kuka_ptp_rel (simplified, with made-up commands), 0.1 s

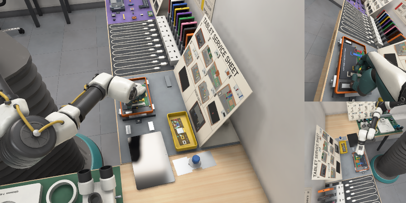R joints -27 57 114 57 -40 -11, 344 -380 798, 0 0 -100, 88 47 0, 0, tips 18 35 106, 19 58 108, 7 43 74, -10 41 66, -21 39 59. Torso joints 372. Base. Camera -60 -851 1541, 48 43 -77, 65 -76 -2

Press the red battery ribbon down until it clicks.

PTP_REL {A1 0.49, A2 -3.24, A3 0.50, A4 -8.15, A5 -2.78, A6 9.61}
GRIP(0.0)
SET_index({index_x -0.3, index_y -3.4, index_z 0.2})
